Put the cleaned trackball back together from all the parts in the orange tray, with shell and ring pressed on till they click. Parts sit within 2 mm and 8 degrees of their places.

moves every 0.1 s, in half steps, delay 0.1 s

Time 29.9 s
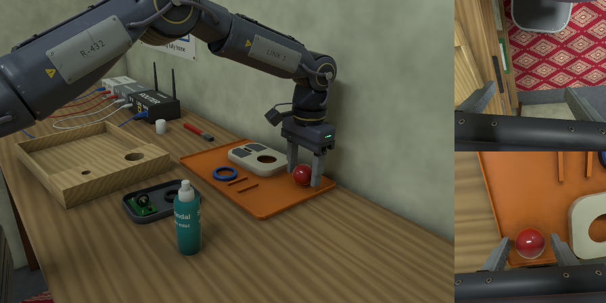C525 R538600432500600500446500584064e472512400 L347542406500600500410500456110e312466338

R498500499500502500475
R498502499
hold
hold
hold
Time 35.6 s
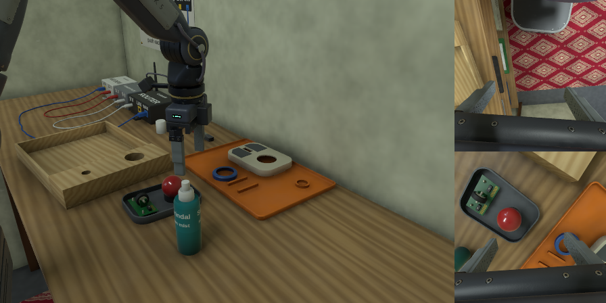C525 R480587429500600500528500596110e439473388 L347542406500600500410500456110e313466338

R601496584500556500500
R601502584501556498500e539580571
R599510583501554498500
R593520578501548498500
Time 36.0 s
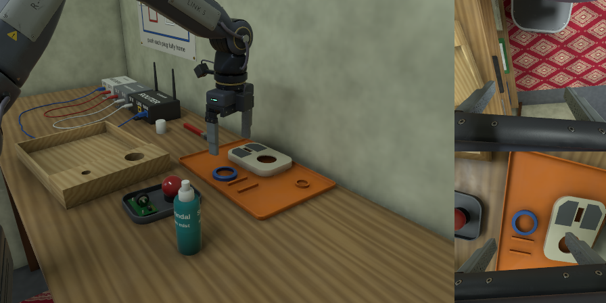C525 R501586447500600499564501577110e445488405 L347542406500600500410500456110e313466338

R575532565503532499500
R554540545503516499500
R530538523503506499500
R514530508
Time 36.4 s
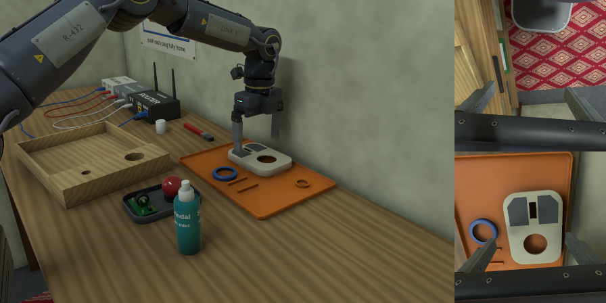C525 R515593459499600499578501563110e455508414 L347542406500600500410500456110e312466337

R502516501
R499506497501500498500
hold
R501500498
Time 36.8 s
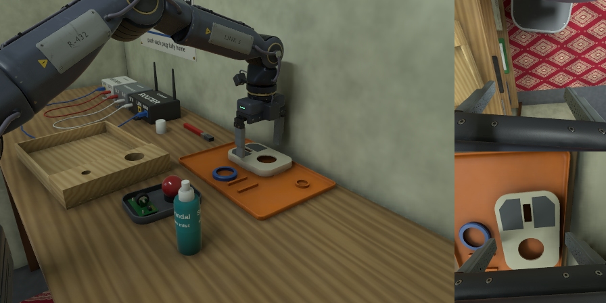C525 R516596459500600500578500563110e457512415 L346542406500600500410500456110e312466337

hold
hold
R498514496
R496526495
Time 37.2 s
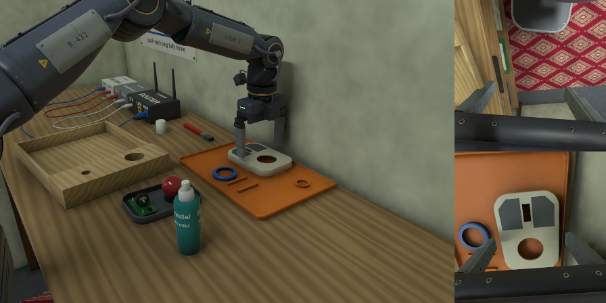C525 R516596459500600500578500563110e457512415 L347542406500600500410500456110e313466338

R496530495
R498524499
R498514499
hold
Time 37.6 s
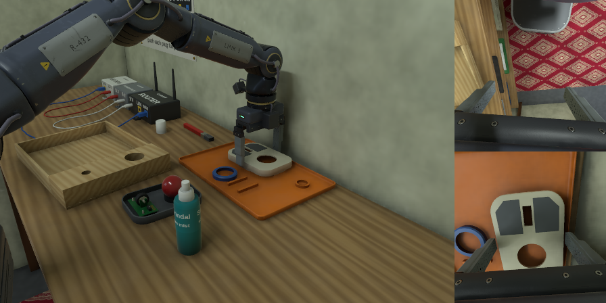C525 R516601459500600500578500563110e457514416 L347542406500600500410500456110e313466338

R499500497
R499500497500500500479
hold
R499502497
hold
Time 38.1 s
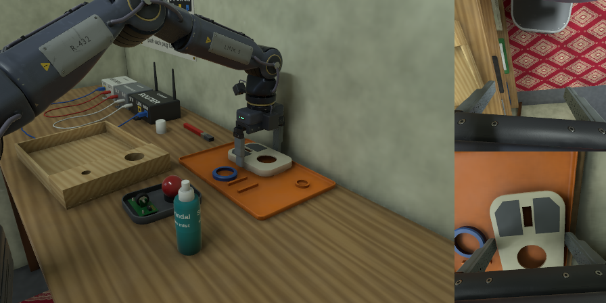C525 R516601459500600500578500563110e457515416 L347542406500600500410500456110e313466337

hold
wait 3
R499490497
R499476497
R493454493501496498500
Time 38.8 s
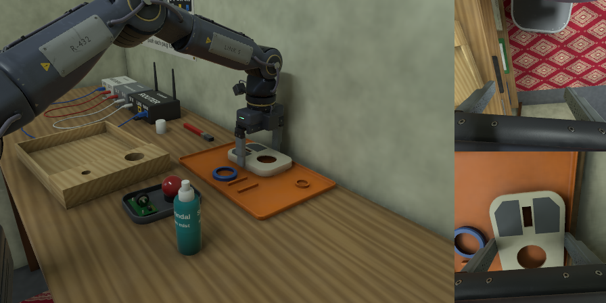C525 R516601459500600500578500563103e457514416 L347542406500600500410500456110e313466338

R483438485500488500500
R463428468500472500500
R446434450500454500500
R432450442500440500500
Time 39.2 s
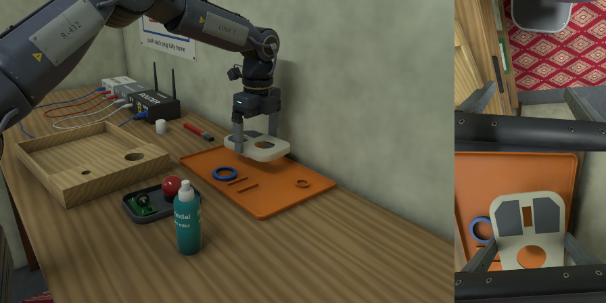C525 R511588455500600500569500573103e451498410 L347542406500600499410500456110e313466338

R429470440499434502500
R427482439497432501500
R428490437498432499500
R428494437500430500500
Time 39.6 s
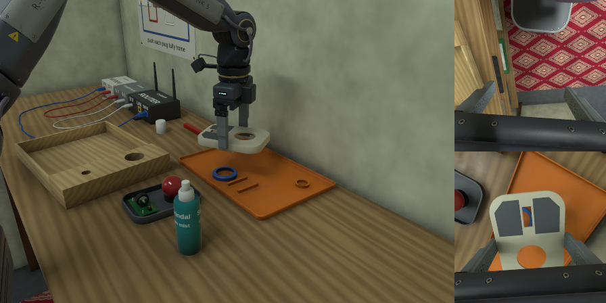C525 R498582445500600500535500594103e445485402 L347542406500600499410500456110e313466338

R428498437499430502500
R428500437499432502500
R427504436500432500500
R423506434500436500500
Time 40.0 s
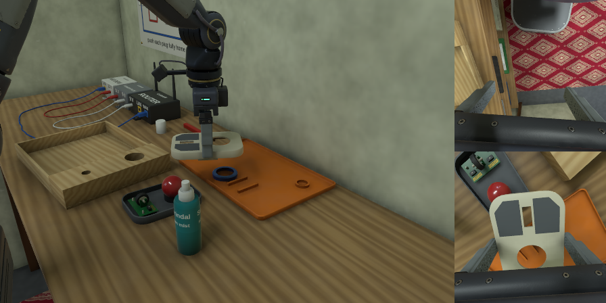C525 R484581432500600500486500599103e441474388 L347542406500600499410500456110e313466338

R420510432499442502500
R427516436499460502500
R443522448500480500500
R463524468500492500500
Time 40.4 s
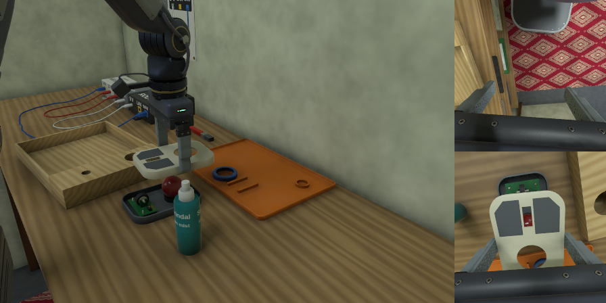C525 R468583419500600500449500586103e439468375 L346542406500600499410500456110e313466338

R482522484
R495514492
hold
R499502497
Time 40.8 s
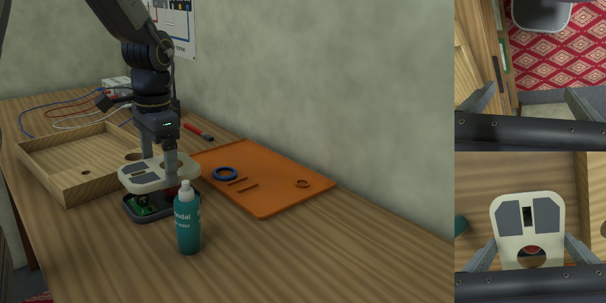C525 R463587415500600500445500584103e439467374 L347542406500600499410500456110e313466338

hold
hold
R500508500
R500518500
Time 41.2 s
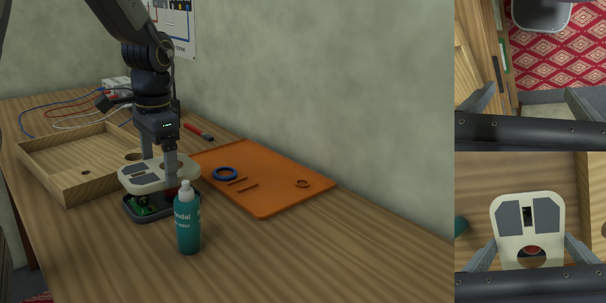C525 R463588415500600500446500584103e439468375 L347542406500600500410500456110e313466338

R500532500
R498540499
R498536499
R499524497
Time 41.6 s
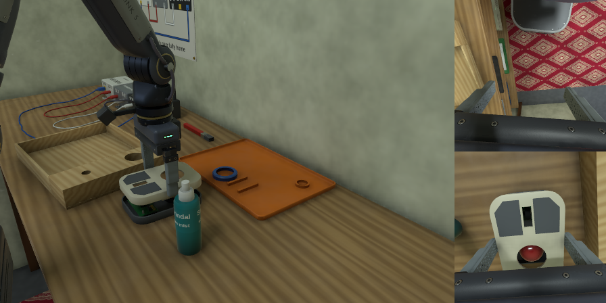C525 R463594416500600500446500584103e439470380 L347542406500600500410500456110e313466338

R499510497
R499504497
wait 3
R501504498
R502508497
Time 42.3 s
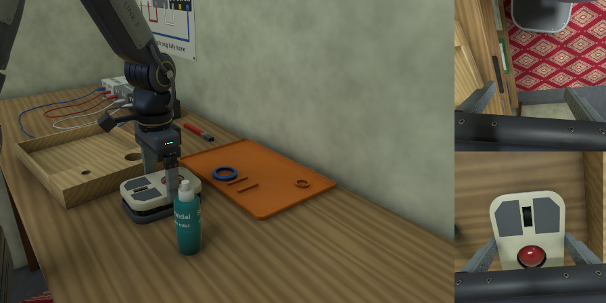C525 R463596416500600500446500584103e440471383 L347542406500600500410500456110e313466338

R501512498
R499512497
R499512497
R499512497
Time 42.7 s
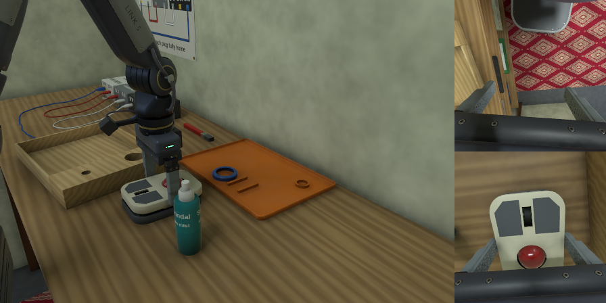C525 R463598416500600500446500584103e441472385 L347542406500600500410500456110e313466338

R499512497
R498510499
R498514499
R498520499500500500500
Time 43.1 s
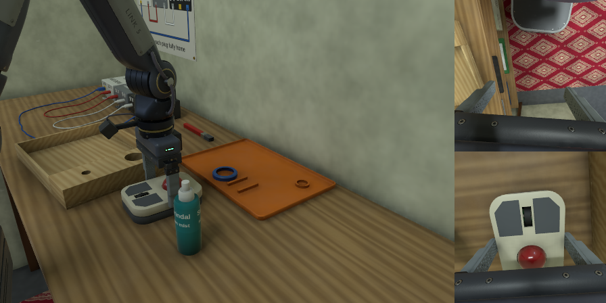C525 R463599415500600500446500584103e441473386 L346542406500600500410500456110e313466338

R498524499
R501526498
R501502498
hold
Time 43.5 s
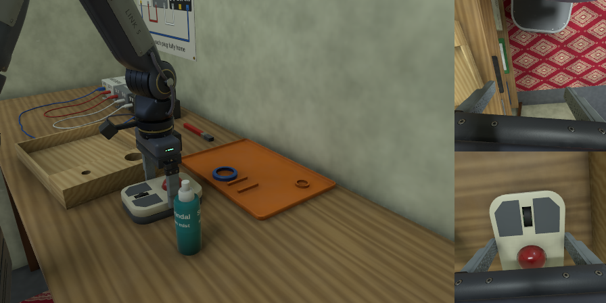C525 R463600416500600500446500584103e441473386 L346542405500600500410500456110e313466338

hold
hold
hold
hold
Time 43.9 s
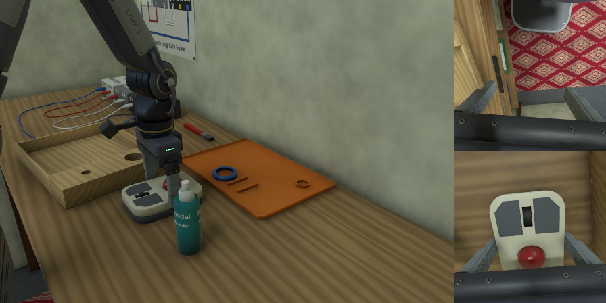C525 R464600416500600500446500584103e441473386 L347542406500600500410500456110e313466338

R499500497
hold
hold
hold
R499502497500500500510
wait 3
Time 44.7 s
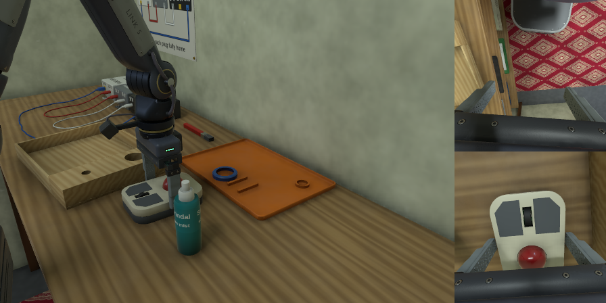C525 R464600416500600500446500584110e441473386 L347542406500600500410500456110e313466338

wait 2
R499490497
R499476497500500500463
R505454503
R516440512500504500500
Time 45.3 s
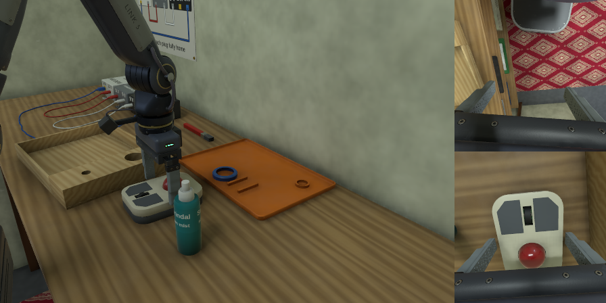C525 R464596416500600500446500584110e440472384 L347542406500600499410500456110e313466338

R543446536500524500500
R569464559500544500500
R582484572500560500500
R582496572500566500500
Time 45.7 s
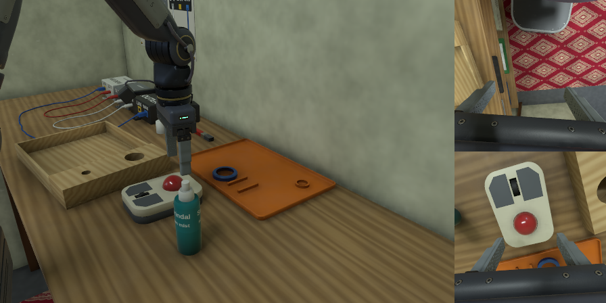C525 R474586425500600500464500593076e440471382 L347542406500600500410500456110e313466338

R583508570501570498500
R579522566503568499500
R562542552503550499500
R543554536501532498500
